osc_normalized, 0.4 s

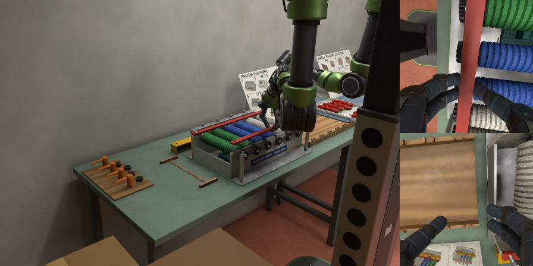R 461 -300 163, 0 0 -100, 0 100 0, 53, tips 0 -35 145, 12 35 147, -12 35 147. L 346 -5 159, -8 0 -100, 100 1 -8, 13, tips 0 15 144, 12 -14 146, -12 -14 146. Base. Camera -531 1125 719, 70 -60 -39, -65 -76 0

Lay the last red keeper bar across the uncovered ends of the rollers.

[0.000, 0.000, 0.000, 0.000, 0.000, 0.000, 0.15, 0.000, 0.000, 0.000, 0.000, 0.000, 0.000, 0.000, 0.000, 0.000, 0.004, 0.004, -0.060, 0.006, -0.024, -0.001, 0.99, 0.000, 0.000, 0.000, 0.000, 0.000, 0.000, 0.000, 0.000, 0.000, 0.000, 0.000, 0.000]
